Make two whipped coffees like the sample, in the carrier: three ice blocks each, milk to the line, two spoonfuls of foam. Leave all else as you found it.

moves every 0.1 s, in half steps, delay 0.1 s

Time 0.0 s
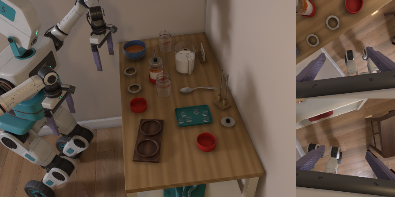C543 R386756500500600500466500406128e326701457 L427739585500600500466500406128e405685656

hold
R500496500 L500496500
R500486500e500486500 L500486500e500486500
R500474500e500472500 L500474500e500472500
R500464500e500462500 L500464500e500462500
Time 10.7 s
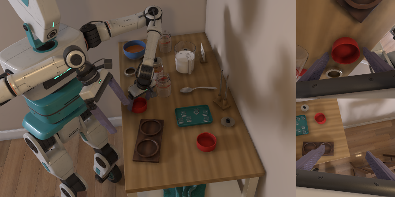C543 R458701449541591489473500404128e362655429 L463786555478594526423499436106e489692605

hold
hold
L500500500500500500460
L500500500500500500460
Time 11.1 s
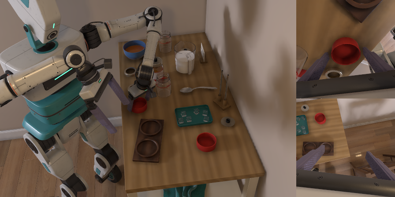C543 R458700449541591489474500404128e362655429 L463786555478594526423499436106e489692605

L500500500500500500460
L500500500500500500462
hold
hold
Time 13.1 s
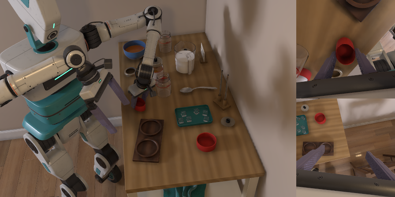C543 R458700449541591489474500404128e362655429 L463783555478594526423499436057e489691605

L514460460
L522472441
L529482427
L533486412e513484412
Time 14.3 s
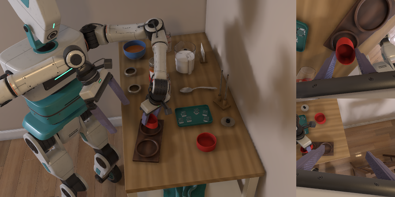C543 R458700449541591489474500404128e362655429 L478773514477594526424499435057e492687568

hold
L500510500
L500520502
L500532502e499506494
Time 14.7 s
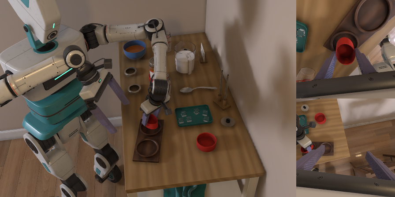C543 R458700449541591489474500404128e362655429 L478774514478594525424499435057e492687568

L500538502e499510494
L500532500
L500522500
hold
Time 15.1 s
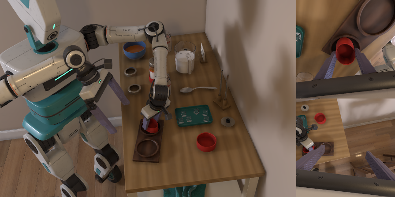C543 R458700449541591489474500404128e362655429 L478781514478594526424499435057e492690567

hold
hold
L500500502500500500540
L500500502500500500540
L500500500500500500540
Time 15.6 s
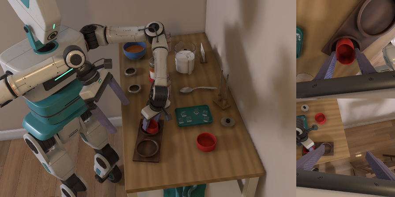C543 R458700449541591489474500404128e362655429 L478782514478594526424499435057e492691567

L500500500500500500540
L500500500500500500540
L500500500500500500530
hold
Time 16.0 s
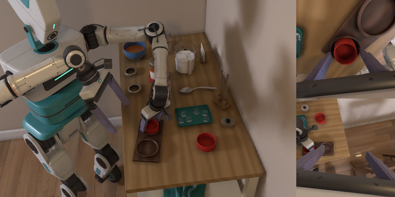C543 R458700449541591489474500404128e362655429 L478782514478594525424499435097e492691567

hold
hold
hold
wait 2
L504486496
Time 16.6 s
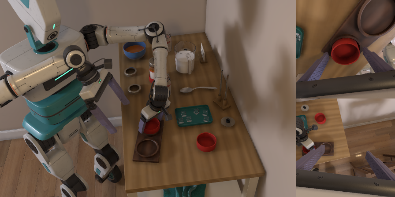C543 R458700449541591489474500404128e362655429 L478782514478594525424499435106e492691567

L509470491
L520456484498498498500
L534452476496496496500
L549466473491494493500
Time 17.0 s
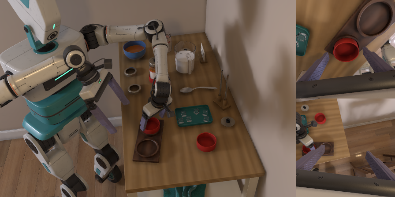C543 R458700449541591489474500404128e362655429 L482775512478595524424499435106e491688567

L565484471487492487500
L579496470484490484500
L587502467482490480500e501494506
L593504464480488478500e501494506
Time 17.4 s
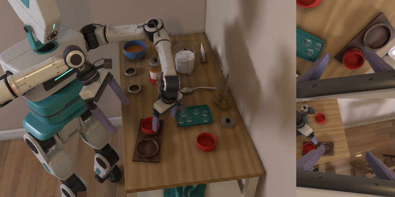C543 R458700449541591489474500404128e362655429 L497771505487598513429500430106e491687567

L599502462477488476500
L601502462479488476500
L601500462479486476500
L599500462479486476500
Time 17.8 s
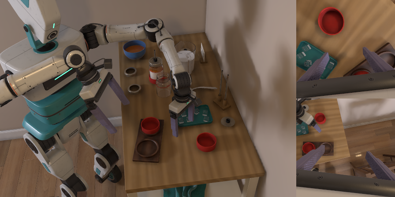C543 R458700449541591489474500404128e362655429 L519772497503600497436500423106e491687568

L593500466481488476500
L570500475488492479500
L544498481493494487500
L521498490495498492500
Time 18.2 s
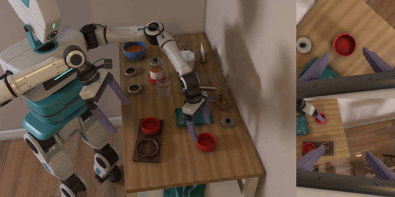C543 R458700449541591489474500404128e362655429 L536772490519597487442500418106e491690566

L506500497
hold
hold
L502514498
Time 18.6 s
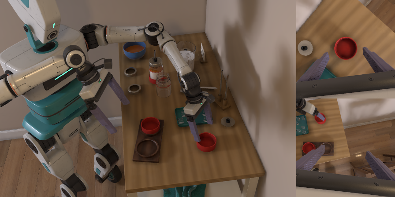C543 R458700449541591489474500404128e362655429 L538772490521597486442500418106e491690565

L506530495
L509550493498498502500
L511560491
L509552491
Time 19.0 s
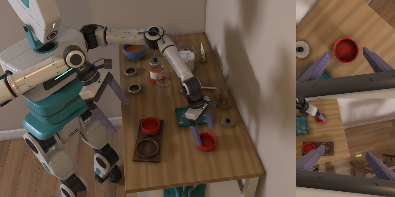C543 R458700449541591489474500404128e362655429 L540780489520597485443499418106e491694563

L508534495500500498500
L504516498
hold
hold
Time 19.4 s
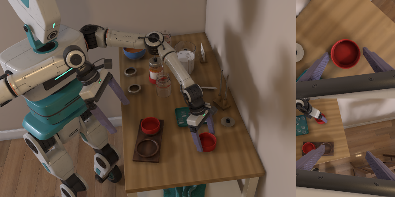C543 R458700449541591489474500404128e362655429 L541786487521597485443500418106e490699560

L500500500500500500460
L502500500500500500460
L500500500500500500460
hold
hold
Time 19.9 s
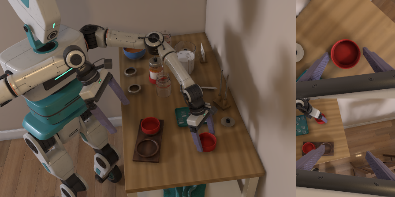C543 R458700449541591489474500404128e362655429 L541786487521597485443500418106e490699560

hold
L500500500500500500460
L500500500500500500490
L500500500500500500490
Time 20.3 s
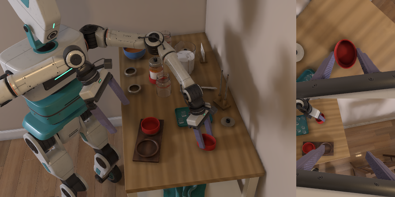C543 R458700449541591489474500404128e362655429 L541786487521597485443500418066e490699560

hold
hold
hold
hold
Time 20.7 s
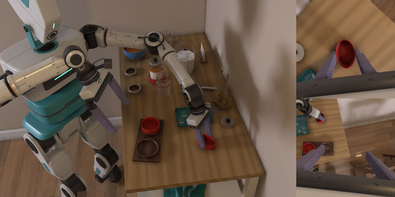C543 R458700449541591489474500404128e362655429 L541786488521597485443500418057e490699560

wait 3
L500484500
L496466498e500474502
L478458498
L455462497502500500500
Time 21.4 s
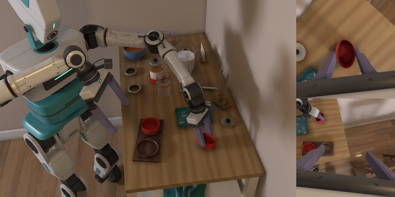C543 R458700449541591489474500404128e362655429 L540783487521597485443500418057e491696560

L439474496
L429486495
L413492495
L401492494
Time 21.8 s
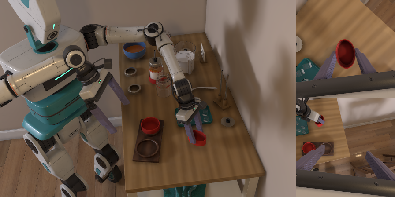C543 R458700449541591489474500404128e362655429 L528777486522597486443500418057e491689565

L395494493
L393494491
L393492491500502502500
L393492493
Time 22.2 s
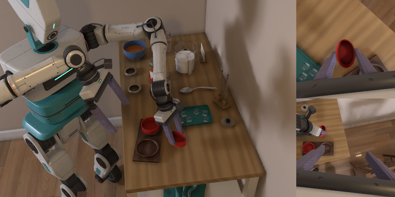C543 R458700449541591489474500404128e362655429 L505775485522596486443501418057e490684565

L393494493
L399494492e489482469
L423494494e489482473
L449496497e492490481
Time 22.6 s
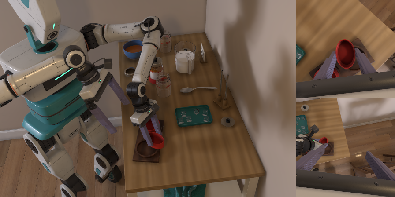C543 R458700449541591489474500404128e362655429 L482773483522597485443500418057e488680560

L474500499500500502500e497498492
Le500500498
hold
hold
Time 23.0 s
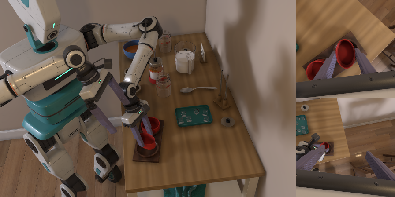C543 R458700449541591489474500404128e362654429 L475773483521597485443500418057e487679557

L500512500
L500522500
L498532500498500500500
L500538498
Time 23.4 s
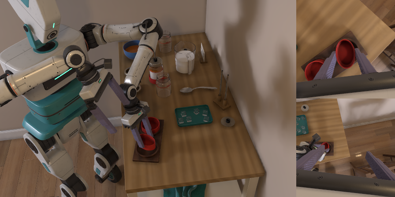C543 R458700449541591489474500404128e362654429 L475775483521597485443500418057e487680556

L500534500
L500522500
hold
hold
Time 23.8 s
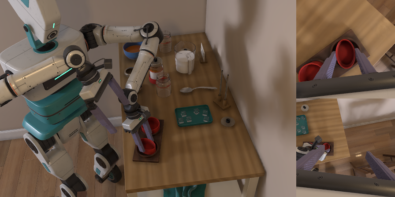C543 R458700449541591489474500404128e362654429 L475782483521597485443499418057e488684555

L500502500500500500540
L500502500500500500540
L500502500500500500540
L500502500500500500540
L500502500500500500540
L500500500500500500528
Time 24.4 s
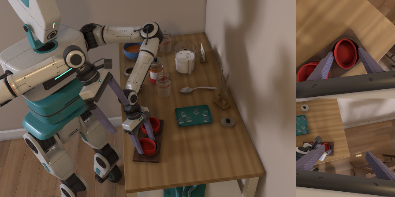C543 R458700449541591489474500404128e362654429 L475783483521597484443499418089e488684555

hold
hold
hold
hold
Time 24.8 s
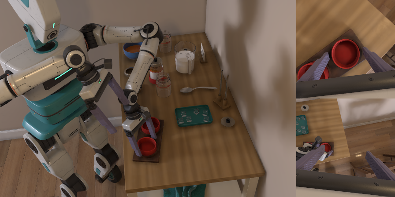C543 R458700449541591489474500404128e362654429 L474783483521597484443499418106e488684555

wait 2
L496482502
L493464507
L494450521502500500500
L498446538
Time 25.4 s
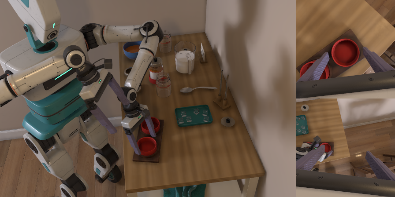C543 R458700449541591489474500404128e362654429 L474779483521596484443499418106e488682556

L506454556502500504500
L515468569505500506500e510478573
L523476582505500506500e507482586
L526478592505500506500
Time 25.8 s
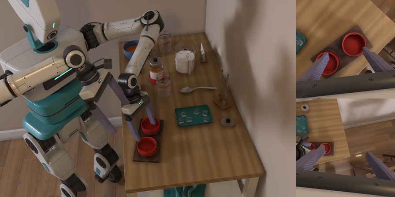C543 R458700449541591489474500404128e362655429 L475769495519597486442499418106e489676569

L526476598507498507500
L528476600507498507500
L528476600507500505500
L526476600507500505500
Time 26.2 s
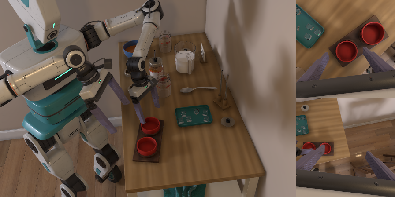C543 R458700449541591489474500404128e362655429 L481763516514598489443499418106e489676593

L528476600507500507500
L529476602507500507500
L529476602507500505500
L529476602509500505500
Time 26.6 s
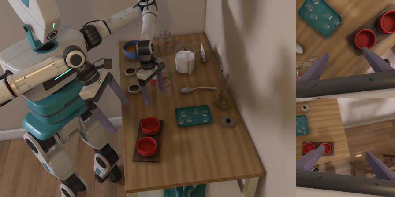C543 R458700449541591489474500404128e362655429 L487758538509599492443499418106e482683618

L531478601509498507500
L531478601507498507500
L531480601507500505500
L528480596509500505500
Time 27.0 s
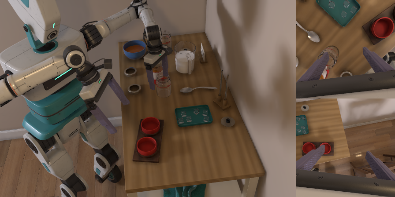C543 R458700449541591489474500404128e362655429 L493753560504600496443499418106e471695635

L524484574e472532521
L517490551504500504500e485524510
L509496525
L503498508
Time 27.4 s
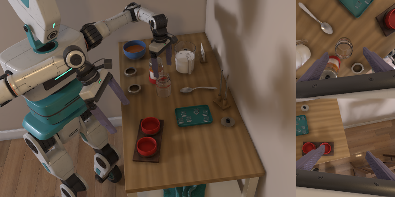C543 R458700449541591489474500404128e362655429 L497749576500600499442499418106e464703641

hold
hold
L500520502502498500500
L498542502
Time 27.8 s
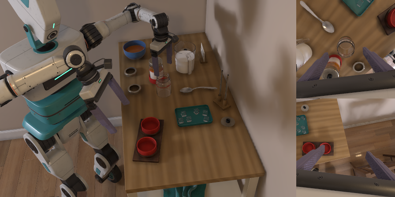C543 R458700449541591489474500404128e362655429 L497749577500600500443499418106e464703641

L498562502
L498576502502500498500
L500580502
L500576502
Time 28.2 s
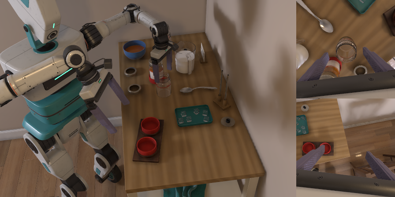C543 R458700449541591489474500404128e362655429 L497762578500600501443501418106e462705643

L500562500498500500500e498490502
L500546500e500490500
L500524500
hold
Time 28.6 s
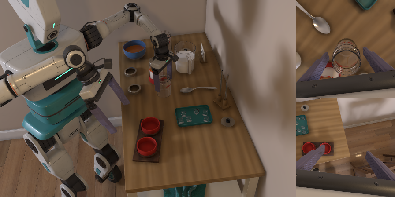C543 R458700449541591489474500404128e362655429 L497776578500600501443501418106e461703643

hold
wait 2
L500500500500500500460
L500500500500500500460
L500500500500500500460
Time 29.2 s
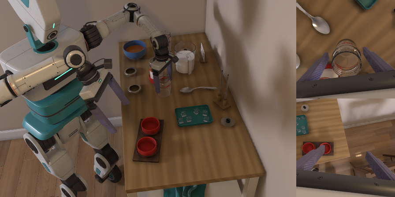C543 R458700449541591489474500404128e362655429 L497777578500600501443501418106e461703643

L500500500500500500460
L500500500500500500460
L500500500500500500490
L500500500500500500490
L500500500500500500490
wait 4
L500480500
